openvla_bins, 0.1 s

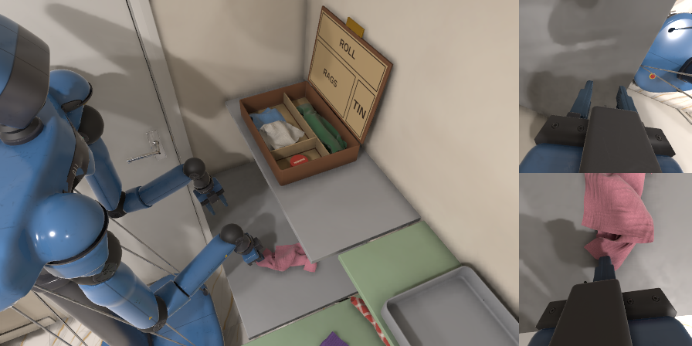R 0 308 1294, 39 50 78, 36 69 -62, 0. L -156 128 1350, 28 64 72, -82 54 -17, 46. Base. Camera 1196, -5 -65 -75

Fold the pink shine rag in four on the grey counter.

123 130 126 128 128 128 0 128 128 128 128 128 128 124 128 128 128
